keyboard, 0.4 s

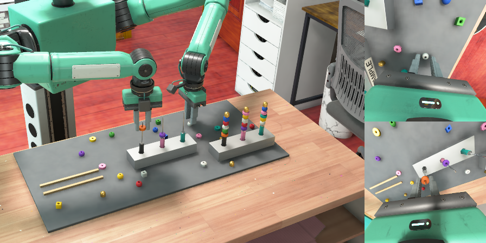R -85 889 1339, 0 100 1, 97 0 24, 21. L 69 993 1556, -1 100 -1, -47 1 88, 28. Camera 1035, 2 54 84, 100 -4 0

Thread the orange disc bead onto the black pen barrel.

R> a3 f43 w2 x3 L> f16 s1
